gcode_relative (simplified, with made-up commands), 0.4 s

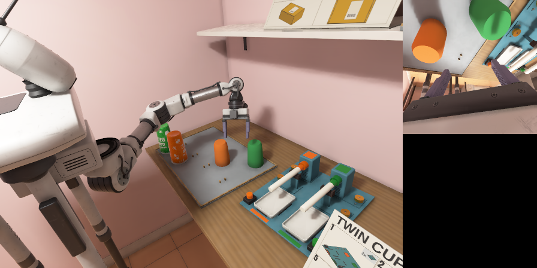R 783 49 988, -30 -30 -91, 63 -78 5, 90. Base. Camera 271 -697 1508, 37 80 -48, 86 -48 -15

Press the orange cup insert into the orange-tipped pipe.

G91 G1 X-8.7 Y85.1 Z-17.3 A-3.3 B7.7 C7.5 S91.0
